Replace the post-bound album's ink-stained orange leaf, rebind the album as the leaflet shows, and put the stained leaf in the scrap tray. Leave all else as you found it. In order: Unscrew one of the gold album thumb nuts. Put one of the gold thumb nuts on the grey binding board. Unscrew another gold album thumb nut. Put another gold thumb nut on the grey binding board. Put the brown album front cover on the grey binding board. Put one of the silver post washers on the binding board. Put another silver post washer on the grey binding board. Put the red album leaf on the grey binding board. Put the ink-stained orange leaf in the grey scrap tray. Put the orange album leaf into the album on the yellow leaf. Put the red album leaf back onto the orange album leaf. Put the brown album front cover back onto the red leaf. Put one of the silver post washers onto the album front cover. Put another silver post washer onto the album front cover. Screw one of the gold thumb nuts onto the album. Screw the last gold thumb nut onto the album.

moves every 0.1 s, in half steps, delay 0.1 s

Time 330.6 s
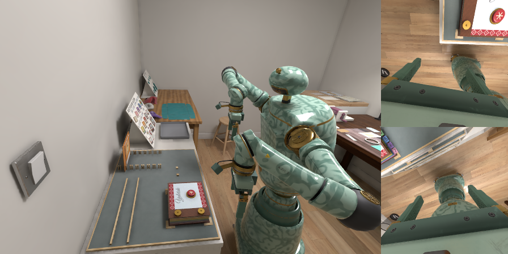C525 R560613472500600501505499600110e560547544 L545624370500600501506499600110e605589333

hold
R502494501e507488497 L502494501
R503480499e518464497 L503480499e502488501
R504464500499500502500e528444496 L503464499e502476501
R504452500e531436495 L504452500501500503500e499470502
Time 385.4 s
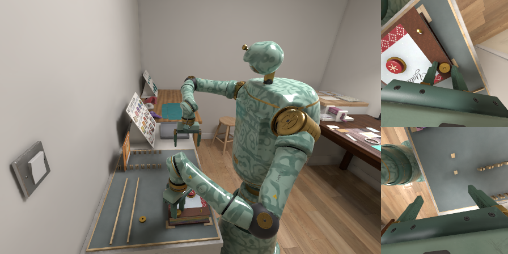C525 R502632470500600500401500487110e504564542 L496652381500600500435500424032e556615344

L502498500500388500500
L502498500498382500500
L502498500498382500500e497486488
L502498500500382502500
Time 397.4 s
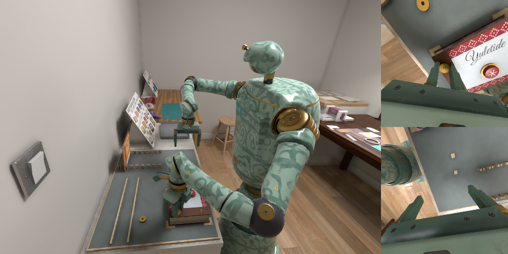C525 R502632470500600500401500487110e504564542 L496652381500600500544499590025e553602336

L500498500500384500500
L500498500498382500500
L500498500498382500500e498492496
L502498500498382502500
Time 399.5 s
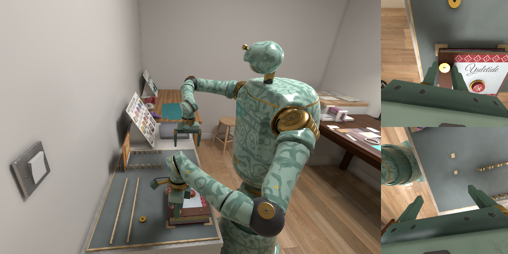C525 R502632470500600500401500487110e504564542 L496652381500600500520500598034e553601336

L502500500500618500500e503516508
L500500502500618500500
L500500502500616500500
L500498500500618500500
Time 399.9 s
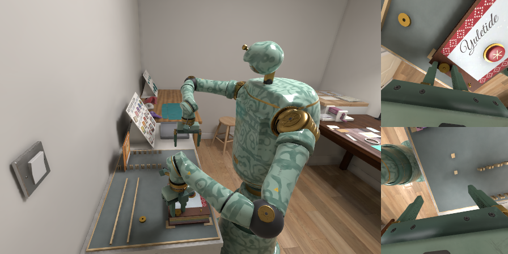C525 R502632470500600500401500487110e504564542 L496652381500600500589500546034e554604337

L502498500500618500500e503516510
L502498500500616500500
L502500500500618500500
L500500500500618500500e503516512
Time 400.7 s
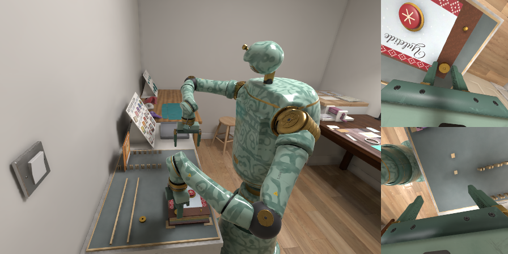C525 R502632470500600500401500487110e504564542 L496652381500600500525500403034e555610341

L502500500500616500500
L502500500500618500500e506518513
L500498500500602500466
L500498502500518500500
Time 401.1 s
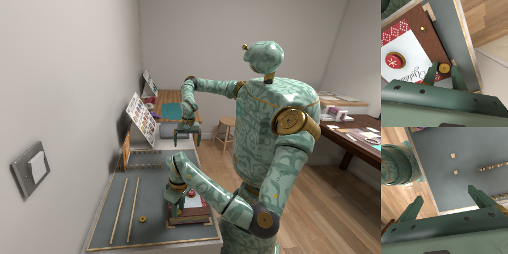C525 R502632470500600500401500487110e504564542 L496652381500600500441500419034e556613343

L502500500500428500500e499492492
L502500500500390500500
L502500500498382500500
L502500500498382502500e497486488
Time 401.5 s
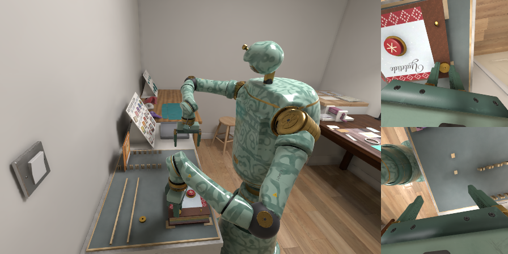C525 R502632470500600500401500487110e504564542 L496652381500600500487500401023e556612342

L502500500500382502500
L502500500500382500500
L502500500500382500500e495486493
L502500500500382500500
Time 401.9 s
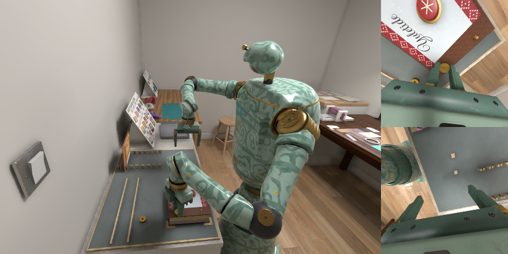C525 R502632470500600500401500487110e504564542 L496652381500600500569500428023e555608340

L502500500500382500500
L502500500500382500500e495488495
L502500500500382500500
L502500500500384500500
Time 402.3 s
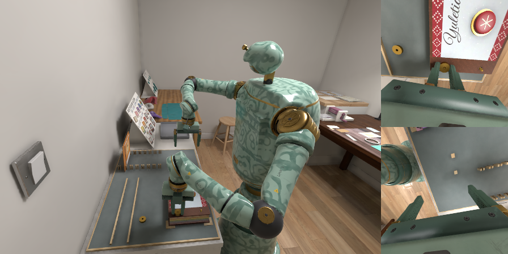C525 R502632470500600500401500487110e504564542 L496652381500600500600500510023e554606338

L502500500498384500500
L502500500498382500500e498490496
L502500500500382500500
L502498500500382500500
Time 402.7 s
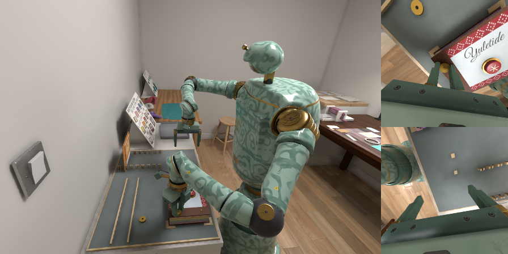C525 R502632470500600500401500487110e504564542 L496652381500600500555500584023e553602336

L502498500500382500500
L500498500500384502500e498492496
L500498500498384500500
L500498500498382500500
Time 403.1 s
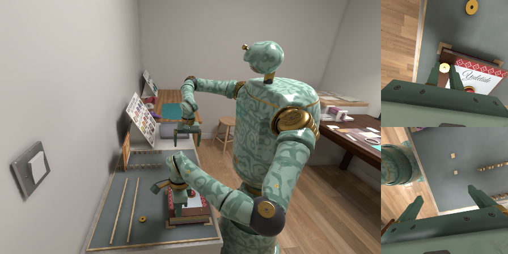C525 R502632470500600500401500487110e504564542 L496652381500600500469500595023e553600335

L500498500498382502500
L500498500500382502500
L502498500500390500500e500494498
L502498500500432500500
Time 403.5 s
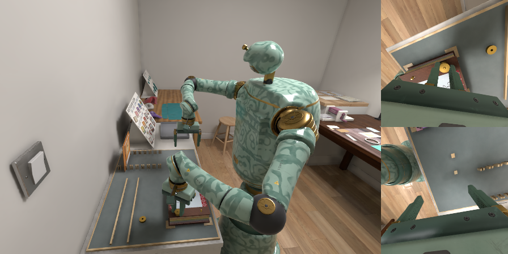C525 R502632470500600500401500487110e504564542 L496652381500600500406500535023e552597334

L500500502
hold
L500498500500500500500
hold
hold
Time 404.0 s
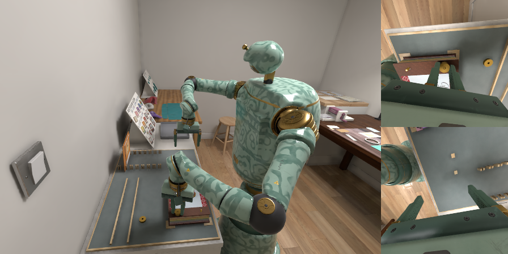C525 R502632470500600500401500487110e504564542 L496652381500600500401500516023e552597334

L502496500
L502492500
L500490500
L500488500
L500488502
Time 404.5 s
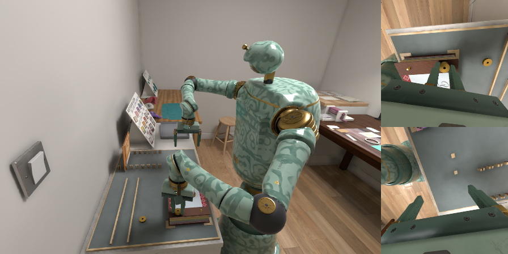C525 R502632470500600500401500487110e504564542 L496650381500600500401500516023e552596334

L502490502
L502494500
hold
L500498500
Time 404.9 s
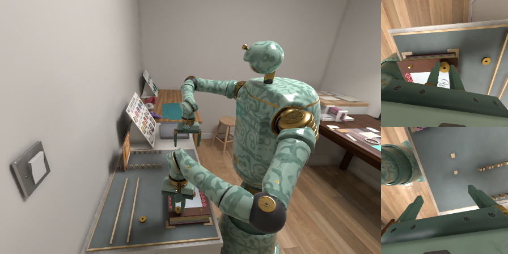C525 R502632470500600500401500487110e504564542 L496648381500600500401500516023e551595333

hold
hold
R503500490500500500460 L500484500
R503502473500500500460 L498472498500504500500
R505504443500500500460 L483470492500516500500
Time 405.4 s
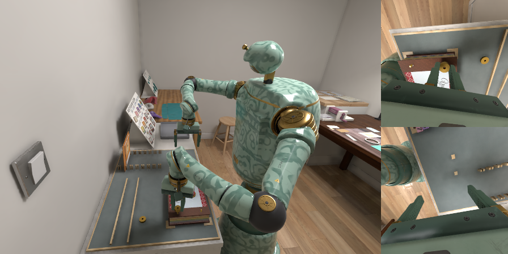C525 R503632468500600500401500487092e504564541 L496646381500600500401500517023e551594333

R508504414502500500477 L462478484500534500500
R508506396 L434502474500556500500
R509508390 L415526466500574500500
R511508390 L409538462500582502500
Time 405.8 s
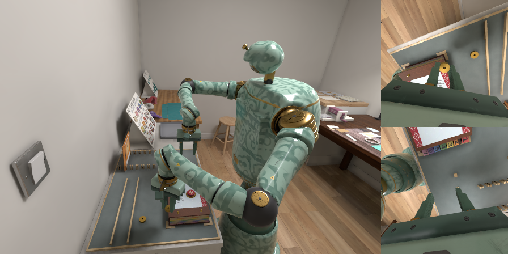C525 R504633449500600501401501487054e499564523 L485644377501600500412501548023e547593336

R511506388500500502500 L409540462500580502500
R509506388 L424546467498568502500
R509506390 L441552477498552504500
R510506394 L468552486498530504500
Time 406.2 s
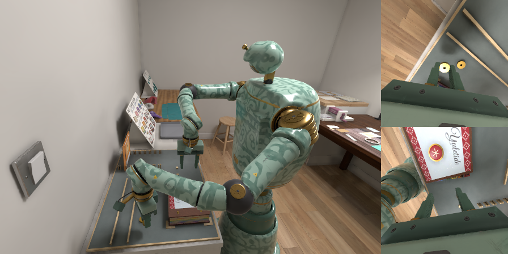C525 R506635425500600503401500487054e500566497 L466654369501600501450500587023e537598348

R509506404500500500500 L489548495498512502500
R508502433 L498534500
R505500461 L500520500
R500500486
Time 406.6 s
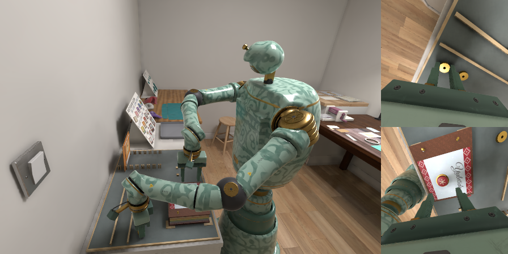C525 R508636407501600503401501487054e507569478 L463663368500600500459500591023e535601354

hold
R500498500
hold
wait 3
R500510500498498500496 L502502500500500500515
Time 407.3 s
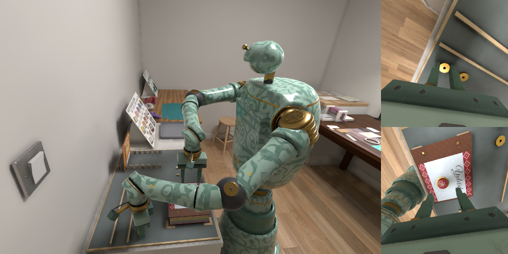C525 R508636406500600503401501487054e508569476 L463664368500600500459500591023e535601355

R502522498
R504542498498500500500
R508558497496500500500
R508558497
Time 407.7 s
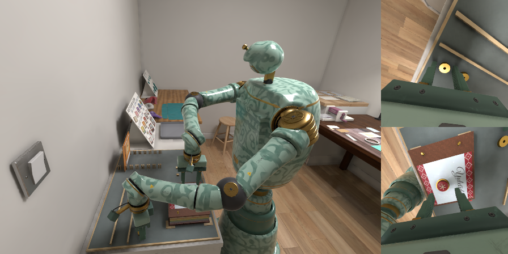C525 R508642405500600501401500486050e508573476 L464664368500600500459500591038e535601355

R504546498496498500500 L500496502
R502530498 L500488500
R502518500 L500476500
R502508502 L500450502
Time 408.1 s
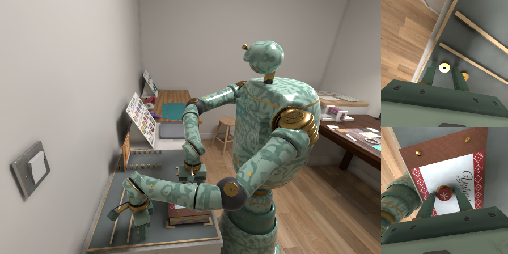C525 R509652405500600499401500485050e509580476 L464663368500600500459500591038e535601354

R502502502500500500460 L502424502
R500500502500500500460 L502412500
R500500500500500500461 L500416500
L500440500
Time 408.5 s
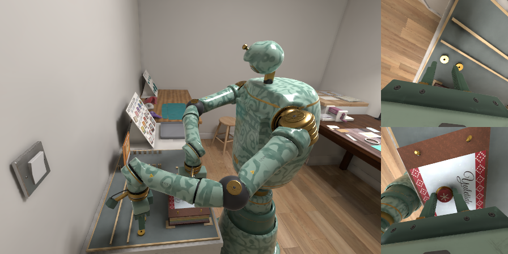C525 R509653405500600499401500485039e509581476 L464649368500600500459500591038e535596350

L500466500
L502486500
L502496500
hold
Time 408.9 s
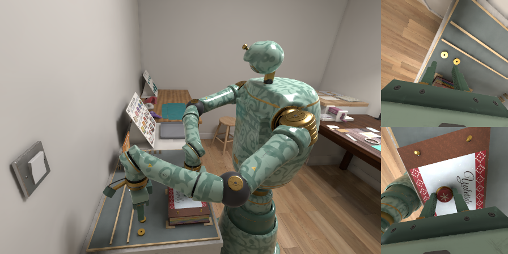C525 R509653405500600499401500485039e510581476 L464640368500600500459500591038e534592349

hold
hold
R500486500
R502470500
R502462502
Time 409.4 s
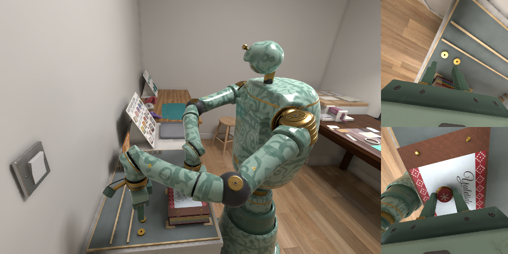C525 R509651405500600499401500485039e509580476 L464640368500600500459500591038e534592349

R500464504
R499478510
R497492525
R495500559
